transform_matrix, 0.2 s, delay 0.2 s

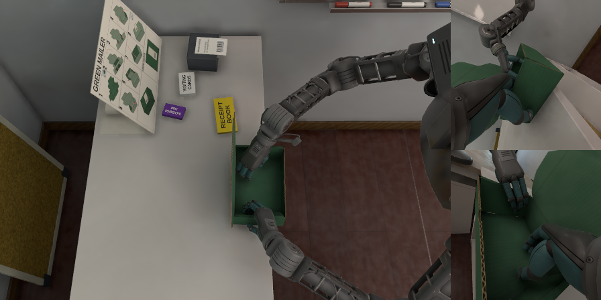R 568 -45 798, 0 0 -100, 70 71 0, 41, tips 14 18 125, 21 75 125, 4 74 125, -12 75 121. L 586 134 811, 54 -22 -81, 7 97 -22, 32, tips 16 -36 123, 21 -84 125, 4 -82 125, -13 -78 121. Base. Camera 662 544 2147, 0 -44 -90, -100 0 0
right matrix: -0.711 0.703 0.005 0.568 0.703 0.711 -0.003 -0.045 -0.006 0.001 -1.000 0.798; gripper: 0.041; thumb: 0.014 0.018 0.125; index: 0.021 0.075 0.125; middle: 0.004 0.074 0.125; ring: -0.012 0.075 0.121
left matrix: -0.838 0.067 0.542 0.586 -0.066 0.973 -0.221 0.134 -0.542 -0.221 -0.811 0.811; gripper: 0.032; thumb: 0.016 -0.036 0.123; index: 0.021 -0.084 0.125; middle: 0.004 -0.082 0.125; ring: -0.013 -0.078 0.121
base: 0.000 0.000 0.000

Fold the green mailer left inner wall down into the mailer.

right matrix: -0.707 0.707 -0.002 0.562 0.707 0.707 -0.002 -0.043 0.000 -0.003 -1.000 0.781; gripper: 0.026; thumb: 0.023 0.026 0.124; index: 0.020 0.074 0.126
left matrix: -0.842 0.066 0.536 0.584 -0.068 0.972 -0.227 0.139 -0.536 -0.228 -0.813 0.811; gripper: 0.003; thumb: 0.021 -0.073 0.103; index: 0.020 -0.054 0.120; middle: 0.004 -0.066 0.121; ring: -0.013 -0.070 0.121
